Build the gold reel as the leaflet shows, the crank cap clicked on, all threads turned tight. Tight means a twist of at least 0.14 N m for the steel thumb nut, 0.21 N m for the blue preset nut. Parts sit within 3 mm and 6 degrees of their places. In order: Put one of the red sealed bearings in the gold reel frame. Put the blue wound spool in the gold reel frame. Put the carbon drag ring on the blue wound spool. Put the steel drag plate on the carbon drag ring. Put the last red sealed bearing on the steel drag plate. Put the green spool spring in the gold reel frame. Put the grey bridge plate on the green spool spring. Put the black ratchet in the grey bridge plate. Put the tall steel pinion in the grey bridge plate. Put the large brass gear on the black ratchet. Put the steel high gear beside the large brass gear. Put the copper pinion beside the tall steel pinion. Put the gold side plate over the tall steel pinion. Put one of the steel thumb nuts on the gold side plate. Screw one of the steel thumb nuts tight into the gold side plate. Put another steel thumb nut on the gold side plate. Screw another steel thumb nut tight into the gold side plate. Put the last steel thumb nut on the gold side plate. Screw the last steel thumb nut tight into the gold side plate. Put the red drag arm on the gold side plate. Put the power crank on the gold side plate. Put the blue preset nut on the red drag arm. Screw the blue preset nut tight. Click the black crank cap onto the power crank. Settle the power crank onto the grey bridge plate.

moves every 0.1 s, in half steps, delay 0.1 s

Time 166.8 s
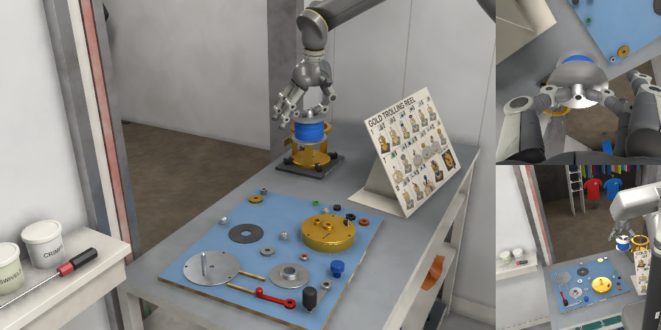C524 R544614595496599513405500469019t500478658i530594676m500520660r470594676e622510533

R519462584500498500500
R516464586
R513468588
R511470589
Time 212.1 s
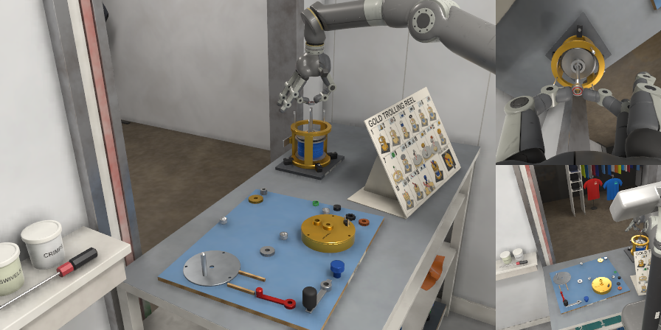C524 R551621642497599513402500479014t500479658i530607671m500516660r470599675e616545557

R498516501
R498520501
R500528500
R502536499
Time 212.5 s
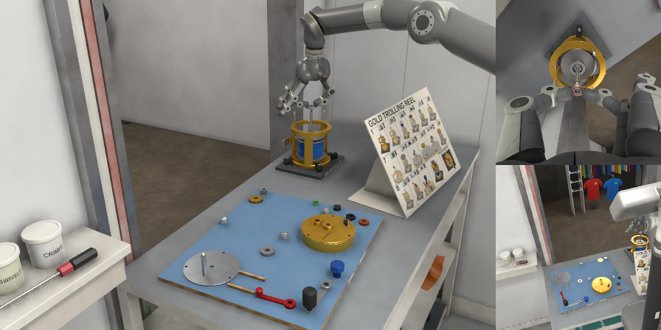C524 R551625642497599513402500479014t500479658i530607671m500516660r470599675e616547557

R502546499
R500554500
R500554500
R500548500
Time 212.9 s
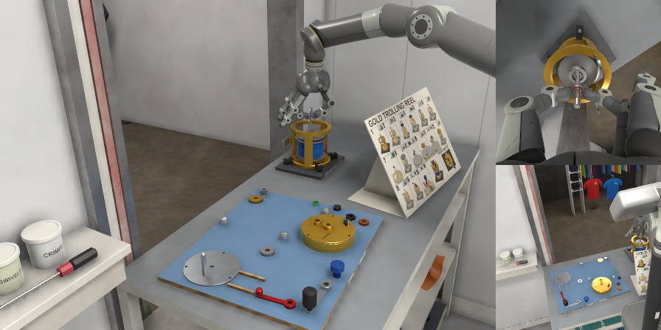C524 R551636642497599513402500479014t500479658i530607671m500516660r470599675e616549558

R500534500
R498520501
R500508500
hold
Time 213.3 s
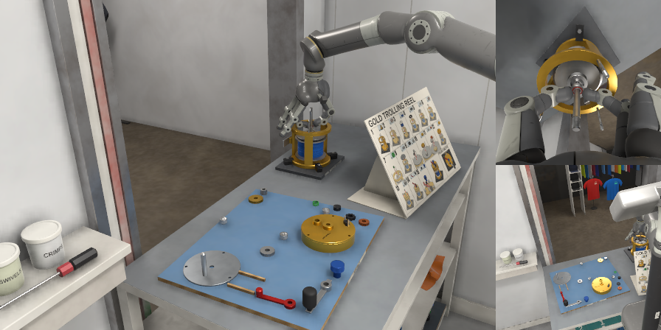C524 R551642642497599513402500479014t500479658i530607671m500516660r470599675e615553559

hold
R500500500t500503499i500501500m500495498
Rt500501499m500498499
Rt500499500m500501500
Rt500498500i500500501m500502500
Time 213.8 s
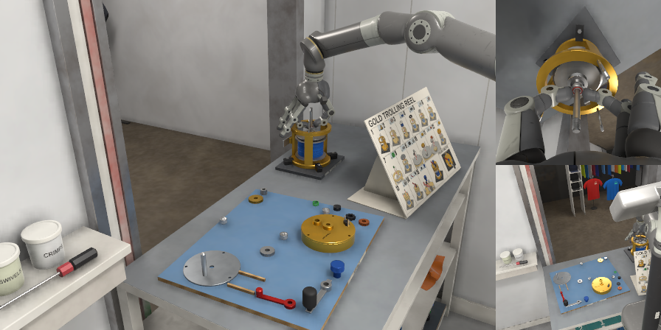C524 R551643642497599513402500479014t500479658i530607671m500516660r470599675e615553559

Rt500496500i500498501m500504500
Rt500496500i500507495m500507500r500511493
Ri500512491r500515491
Ri500512491r500515490
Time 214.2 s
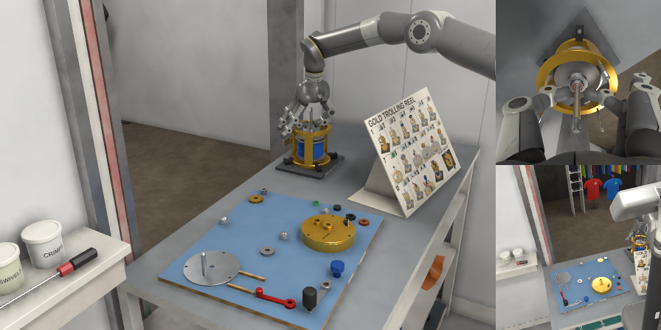C524 R551643642497599513402500479021t500476658i530604673m500520660r470602674e615553559

Ri500513489r500512491
Rr500505496
R500498500i500512491r500506495
R500488500i500508493
